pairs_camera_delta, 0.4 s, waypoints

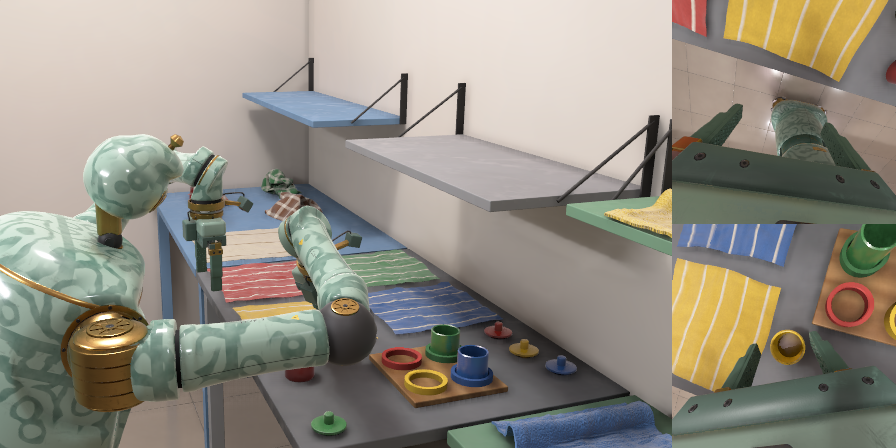R 5 176 1445, 28 78 57, 74 20 -64, 69. L -250 100 1512, -1 97 26, 39 24 -89, 110. Base. Camera 1408, 1 -97 -26

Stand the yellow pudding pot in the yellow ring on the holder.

R: position x=+1 y=+43 z=+11 | L: position x=+0 y=+0 z=+0 rotation rx=+0.0 ry=+0.0 rz=-0.1
